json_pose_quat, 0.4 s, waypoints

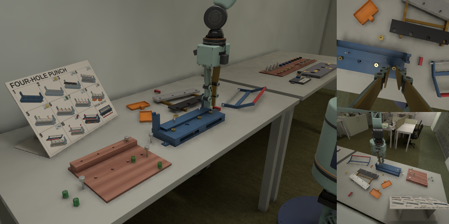R 333 -511 90, 1 0 -100, -100 -5 -1, 24. Base. Camera 1211 103 486, -66 -65 -39, -70 71 0
{"arm": {"position": [0.333, -0.511, 0.090], "rotation": [0.000, -0.725, 0.689, -0.003], "gripper": 0.024}, "base": [0.000, 0.000, 0.000]}

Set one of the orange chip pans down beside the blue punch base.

{"arm": {"position": [0.386, -0.589, 0.100], "rotation": [0.001, -0.834, 0.552, -0.001], "gripper": 0.036}}
